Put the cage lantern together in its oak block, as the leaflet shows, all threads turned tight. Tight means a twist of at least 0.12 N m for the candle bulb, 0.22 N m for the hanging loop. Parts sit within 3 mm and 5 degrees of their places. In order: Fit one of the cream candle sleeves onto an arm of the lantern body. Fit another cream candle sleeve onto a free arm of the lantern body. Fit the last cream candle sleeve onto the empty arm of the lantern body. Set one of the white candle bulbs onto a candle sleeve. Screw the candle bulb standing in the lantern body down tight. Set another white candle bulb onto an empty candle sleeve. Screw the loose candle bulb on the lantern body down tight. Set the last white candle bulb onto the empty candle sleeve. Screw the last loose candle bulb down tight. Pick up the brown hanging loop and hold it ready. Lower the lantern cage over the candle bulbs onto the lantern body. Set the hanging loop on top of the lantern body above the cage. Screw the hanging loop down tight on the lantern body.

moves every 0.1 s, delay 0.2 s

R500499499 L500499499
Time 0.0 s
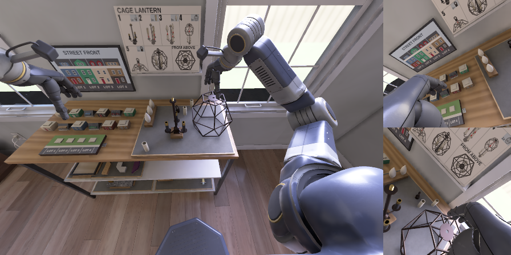C548 R520575373500600500474500596096t515488623i521606624m504606625r487607622l472604602e586568319 L402565336500600500527500404096t515512623i521394624m504394625r487393622l472396602e373559257

hold
Li501500500r500511501l500502501
Li502500500m501500500r500542494l502524507
Li502500500m502500500r502564467l506554496
Lr503552448l507562468
Lr502524453l504538454
Li501500500l502512463
Ll500499483
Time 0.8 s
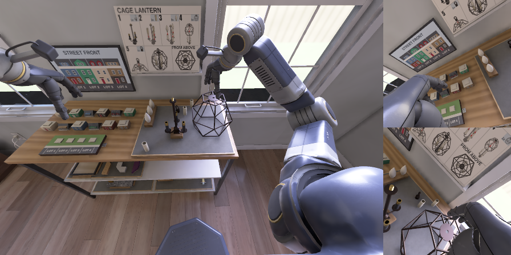C548 R520575373500600500474500596096t515488623i521606624m504606625r487607622l472604602e586568319 L402565336500600500527500404096t515512623i523394624m506394625r490460581l478458587e373559257

Lr500500498
Lr500500499
Ri501500500r500489501l500498501
Ri502500500m501500500r500458494l502476507 Ll501500499
Rm502500500r502436467l506446496
